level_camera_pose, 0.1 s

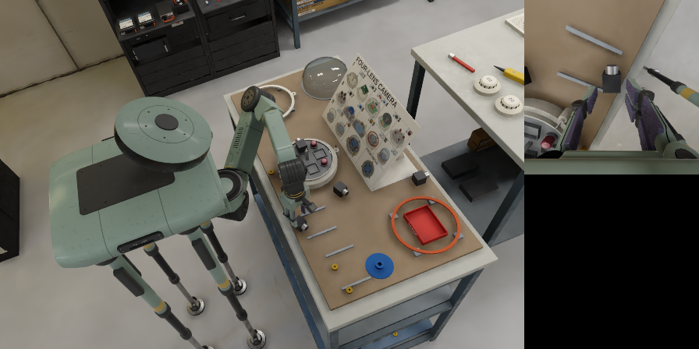R -53 1226 730, 0 100 1, -74 1 -68, 46. Base. Camera 1312, -11 80 59, 99 14 0
R487806433500600501426501432046 B500500500

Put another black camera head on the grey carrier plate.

R487807432500600500427500432046
